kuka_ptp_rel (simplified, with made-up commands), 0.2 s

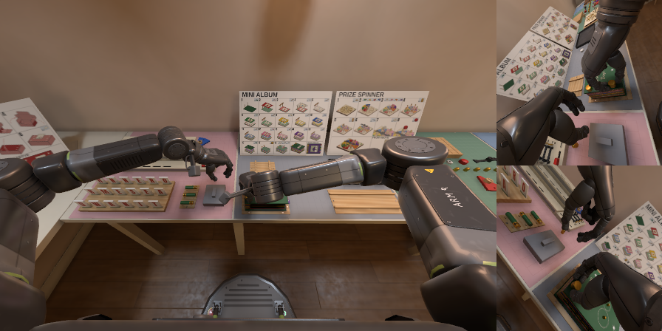R joints 83 24 -105 117 36 -72 86, 404 5 76, 0 0 -100, 94 34 0, 19, tips 15 28 124, 23 62 125, 5 62 125, -10 42 56, -22 41 51. L joints 79 47 -89 105 81 -48 -2, 463 104 115, 0 0 -100, -50 87 0, 28, tips 15 -25 125, 24 -68 125, 6 -68 126, -10 -40 66, -21 -39 59. Torso joints 313. Base. Head 0 47. Camera 85 2 602, 66 0 -75, 0 -100 0

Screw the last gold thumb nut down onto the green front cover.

R: PTP_REL {A1 4.64, A2 3.73, A3 -4.43, A4 -2.78, A5 9.06, A6 20.47, A7 -24.33}
R: GRIP(23.1)
R: SET_thumb({thumb_x -0.2, thumb_y -0.8, thumb_z -0.9})
L: PTP_REL {A1 -0.19, A2 0.04, A3 -0.05, A4 -0.11, A5 -0.01, A6 0.18, A7 -0.18}
L: GRIP(27.5)
SET_torso({t1 1.3})
